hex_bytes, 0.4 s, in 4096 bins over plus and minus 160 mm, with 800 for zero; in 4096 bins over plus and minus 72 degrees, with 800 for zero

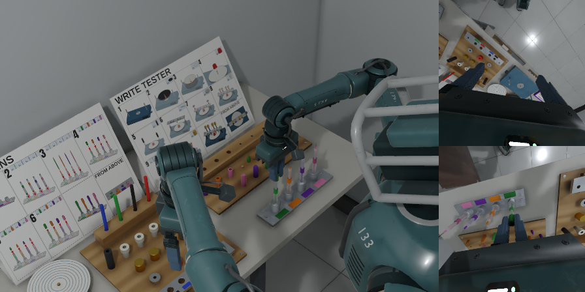R 103 1139 1150, 0 100 0, -72 0 -70, 12. L -101 931 766, 0 100 0, -27 0 -96, 110. Base. Camera 2134, -3 67 74, 100 4 0

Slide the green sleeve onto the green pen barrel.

7FD809943800800800FFF800800800800800800000800800800
